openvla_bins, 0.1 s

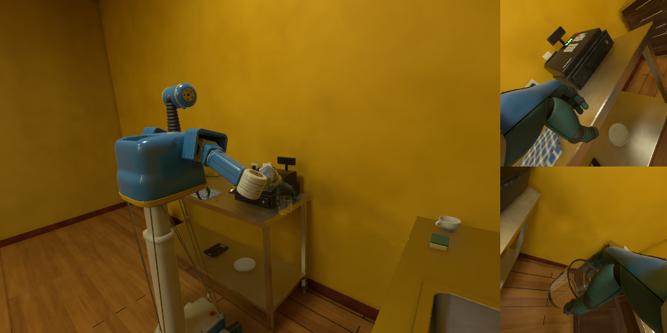R 197 198 1307, 5 97 22, 95 -12 30, 70, tips 15 4 126, 20 90 126, 4 87 126. L -338 223 1720, 21 93 28, -89 31 -35, 40, tips 15 -19 125, 21 -74 125, 4 -74 126. Base. Camera 656, -6 -97 -22

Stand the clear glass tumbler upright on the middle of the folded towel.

128 128 128 128 128 128 146 128 128 128 128 128 128 128 128 128 128 128 128 128 128 128 108 128 128 128 128 128 128 128 128 128 128 155 128
